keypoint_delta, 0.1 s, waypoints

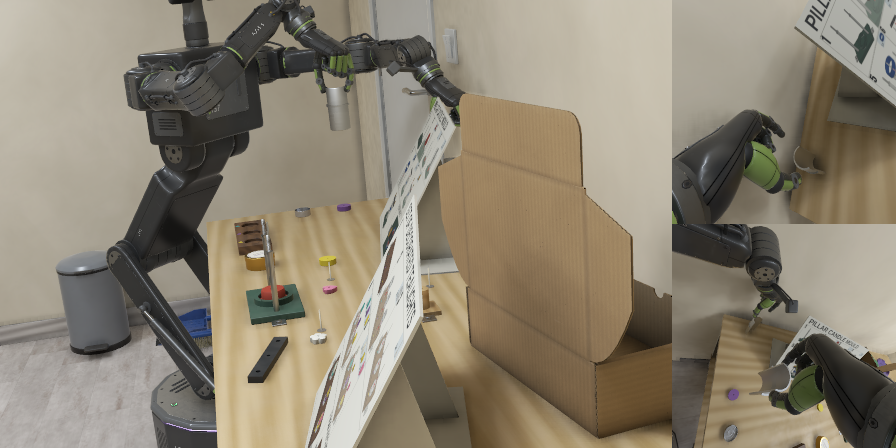R -24 230 2117, -1 100 -1, 93 1 -36, 27, tips 15 17 124, 15 74 125, 6 45 63, -10 42 56, -22 41 51. L 233 370 2112, 0 100 -1, -71 1 70, 41, tips 15 -8 124, 15 -85 125, 7 -44 74, -10 -40 66, -22 -39 60. Base. Camera 525, -3 25 97, 99 10 0

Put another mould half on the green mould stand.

R500500500514500495486499505t501514498i502486498m500500500r500500500l501499501 L497530499504500496498500502t500500500i500500500m500500499r500500499l500500500 B500500500
